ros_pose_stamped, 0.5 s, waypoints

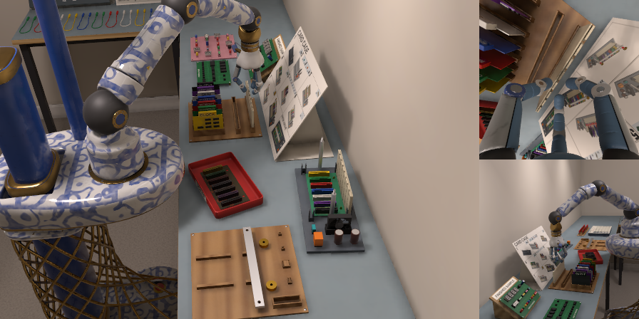R 461 424 116, 0 0 -100, 100 0 0, 26, tips 0 -21 147, 18 10 146, -18 11 147. Base. Camera 320 -1063 1003, 5 78 -63, 100 -9 -3
pose: {position: {x: 0.4615, y: 0.4241, z: 0.1164}, orientation: {x: -0.708, y: -0.706, z: 0.002, w: 0.002}}
gripper: {position: 0.0258}
thumb: {thumb_x: 0.0000, thumb_y: -0.0209, thumb_z: 0.1466}
index: {index_x: 0.0180, index_y: 0.0105, index_z: 0.1463}
middle: {middle_x: -0.0181, middle_y: 0.0105, middle_z: 0.1466}
base: {forward: 0.0000, left: 0.0000, turn_left: 0.000}

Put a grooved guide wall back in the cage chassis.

pose: {position: {x: 0.4616, y: 0.4235, z: 0.0868}, orientation: {x: -0.708, y: -0.706, z: 0.001, w: 0.002}}
gripper: {position: 0.0146}
thumb: {thumb_x: 0.0000, thumb_y: -0.0143, thumb_z: 0.1466}
index: {index_x: 0.0140, index_y: 0.0085, index_z: 0.1462}
middle: {middle_x: -0.0139, middle_y: 0.0074, middle_z: 0.1466}
base: {forward: 0.0004, left: -0.0005, turn_left: 0.000}
